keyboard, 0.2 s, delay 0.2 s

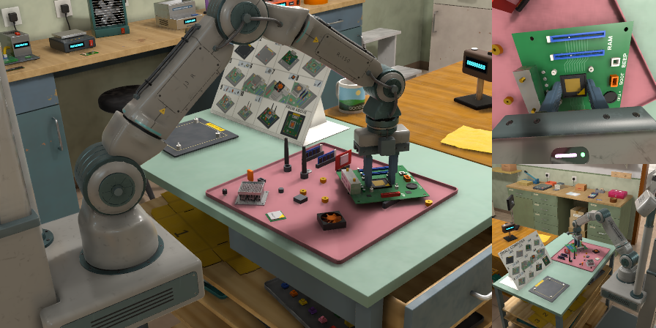R 267 594 1195, 0 100 0, 99 0 12, 42. Base. Camera 626, -2 41 91, 100 6 0

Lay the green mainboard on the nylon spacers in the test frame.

> a1 r32 w1 e2 x3
